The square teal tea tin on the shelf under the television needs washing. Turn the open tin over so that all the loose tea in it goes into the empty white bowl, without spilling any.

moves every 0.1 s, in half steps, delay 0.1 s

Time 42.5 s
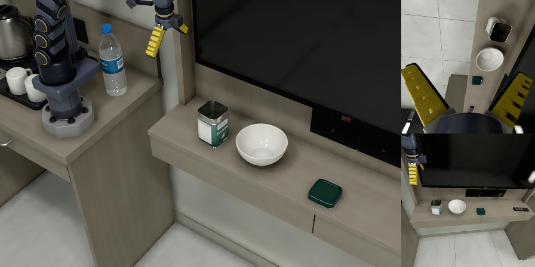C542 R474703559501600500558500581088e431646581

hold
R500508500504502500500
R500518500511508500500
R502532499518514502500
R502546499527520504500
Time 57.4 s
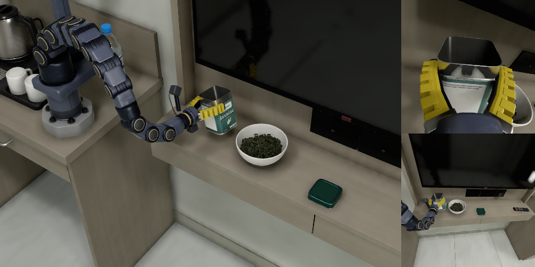C542 R498765574571501570569482430064e443721539

R494564511511492511500
R498550507
R500534504500498500500
R498522501
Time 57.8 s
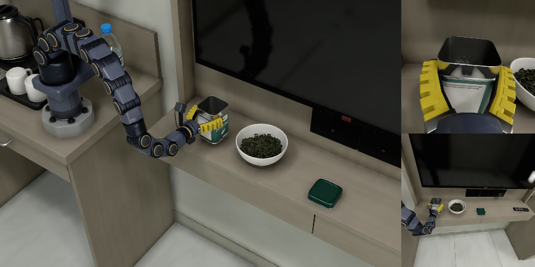C542 R496779576566500575575500434064e446734539

R500516500
hold
hold
hold
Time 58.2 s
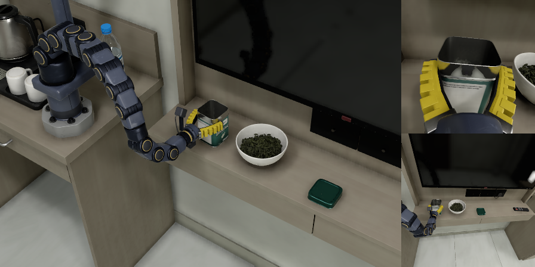C542 R496782577565500576576500435064e446737539

R500500500
hold
hold
hold
R500500500500500500523
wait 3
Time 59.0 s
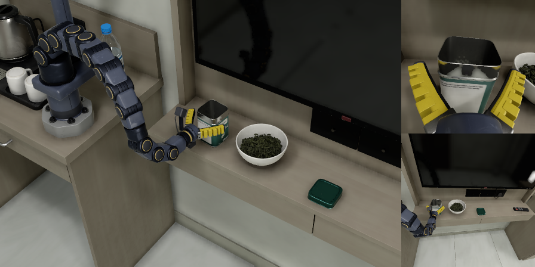C542 R496782577565500576576500435087e446737539

R496500495
R488500485
R478500472
R467498459
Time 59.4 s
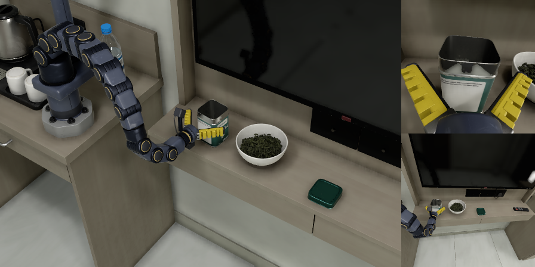C542 R495782575565500576576500435088e445737538

R456492448
R447484441
R446478439
R454476447
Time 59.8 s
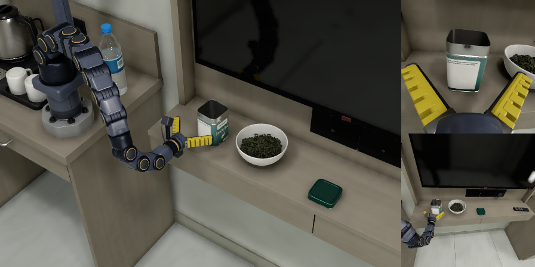C542 R486780564566500576576500434088e436736530

R462478459
R474482472
R485488484
hold
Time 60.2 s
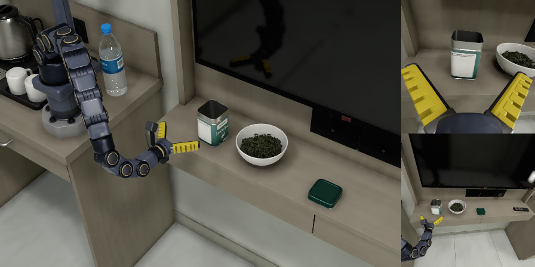C542 R477775555565500576576500435088e427732524

R499500498
hold
hold
hold
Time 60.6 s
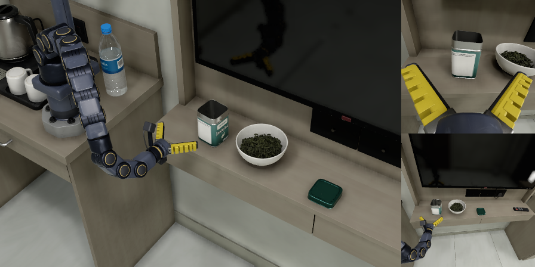C542 R477775554565500576576500435088e426731524

hold
hold
hold
hold
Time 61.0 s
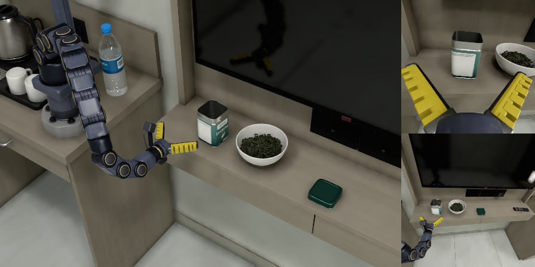C542 R477775554565500576576500435088e426731524

hold
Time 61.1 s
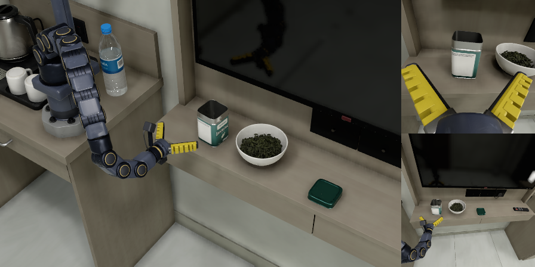C542 R477775554565500576576500435088e426731524

hold
hold
hold
hold
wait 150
done
